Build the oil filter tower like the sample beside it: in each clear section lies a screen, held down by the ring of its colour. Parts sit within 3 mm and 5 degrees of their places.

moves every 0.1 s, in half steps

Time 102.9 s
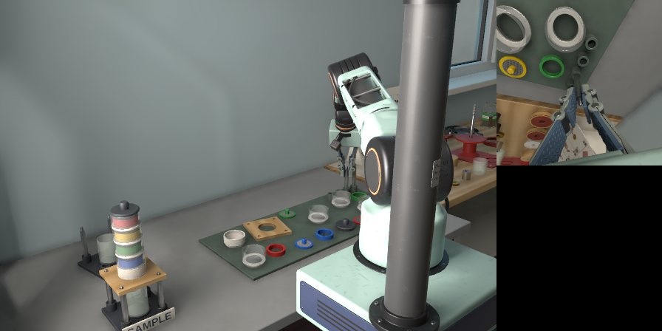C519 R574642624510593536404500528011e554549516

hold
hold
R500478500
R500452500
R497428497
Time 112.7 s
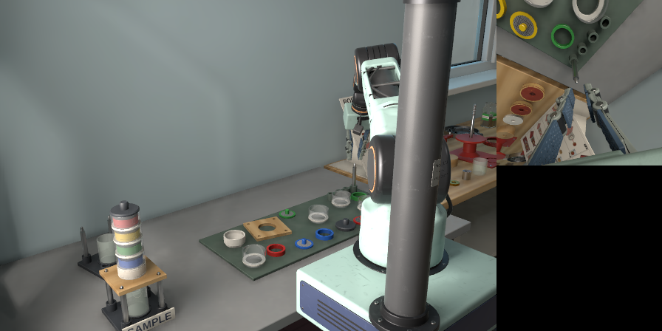C519 R581629629501590543400499503021e566543514

hold
hold
R499516502
R499532502
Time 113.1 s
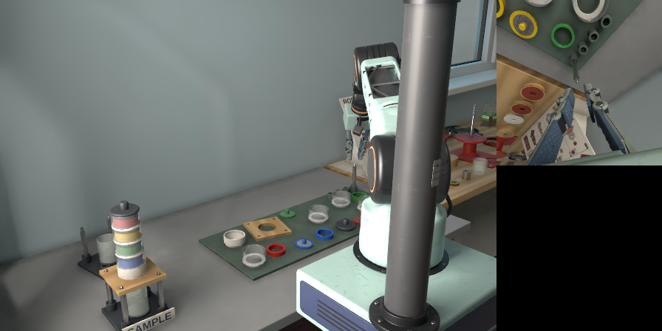C519 R581630629501590544400500503021e566543515

R499542502
R502542501
R502538501
R500530500
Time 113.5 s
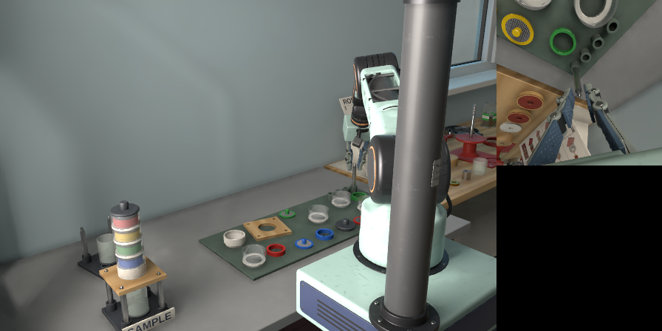C519 R581638629501590544400500503021e567548516

R498520499
R500510500
hold
R500502500
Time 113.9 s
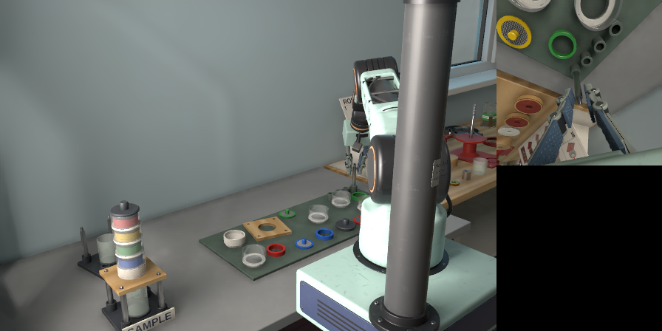C519 R581641629501590544400500503021e567549516

R500500500500500500487
hold
R500500500
hold
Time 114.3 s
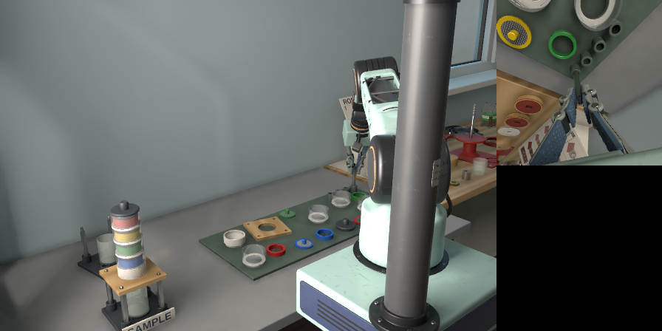C519 R581641629501590544400500503011e567550516

hold
hold
R500500500500500500497
R500500500500500500497
R500500500500500500497
R500500500500500500497
R500500500500500500497
R500500500500500500497
R500500500500500500497
R500500500500500500497
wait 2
R500478500
R500454500
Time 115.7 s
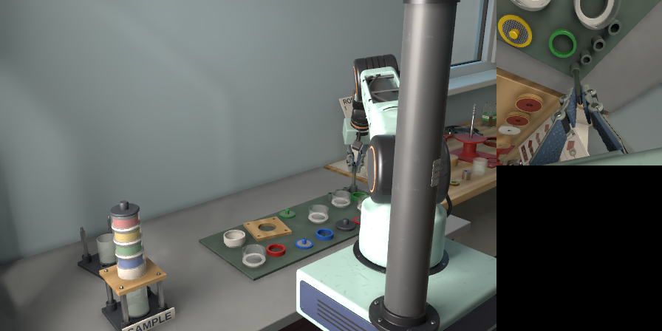C519 R581638629501590544400500503011e567548516

R500428500
R497416497
R480410486
R460416473498498499500e466424473
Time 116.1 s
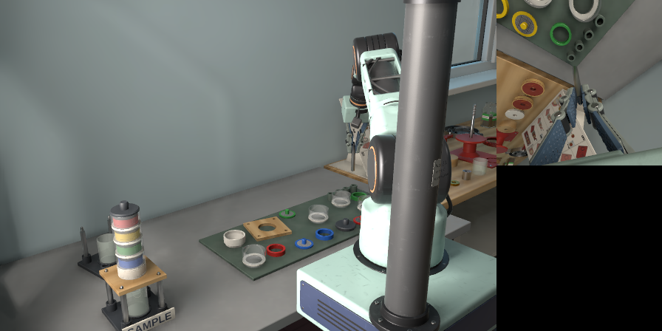C519 R578620627501590544400500503011e565537513

R438438458e452416465
R422462449500496500500e450418459
R414480443500496500500
R413488440497496501500
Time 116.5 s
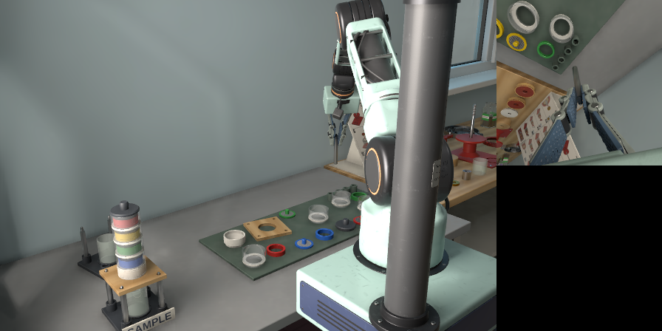C519 R561612616500589545400500500011e554519504

R411496441497496501500
R411500441
R411500441498496499500
R412500442498496499500
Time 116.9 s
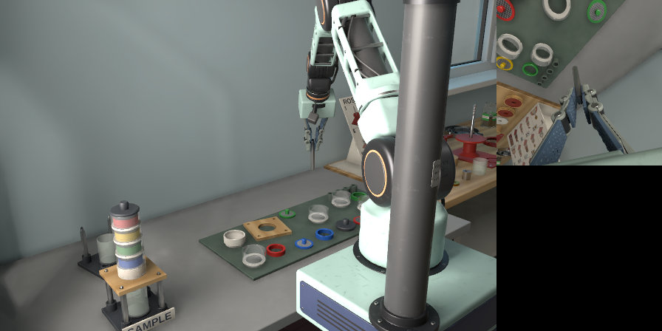C519 R541612603499590544400500497011e544509495

R411500441500496500500
R412500442500496500500
R412500442497496501500
R412500442497496501500
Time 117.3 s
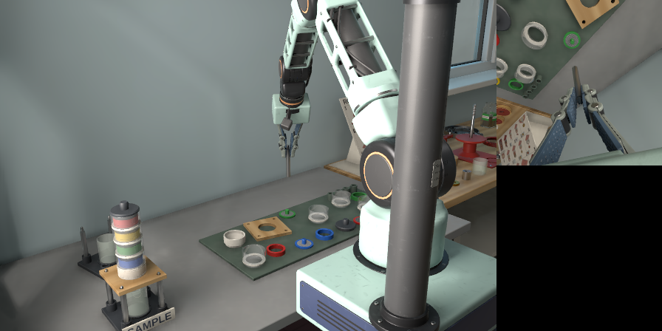C519 R522612590497590544400500494011e534503486

R411500441500496500500
R411500441500496500500
R411500441500496500500
R412500442498496499500
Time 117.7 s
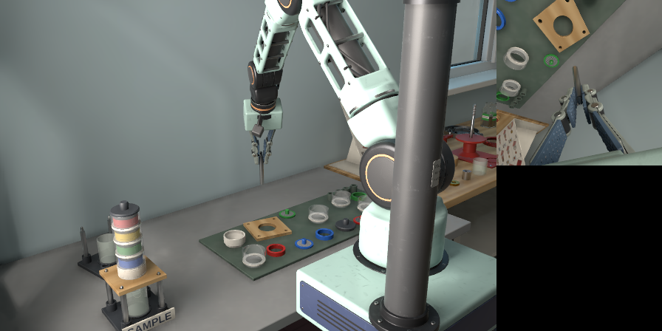C519 R502612577496590544400500491011e524500476

R412500442498496499500
R412500442500496500500
R411502441500496500500
R411500441500496500500
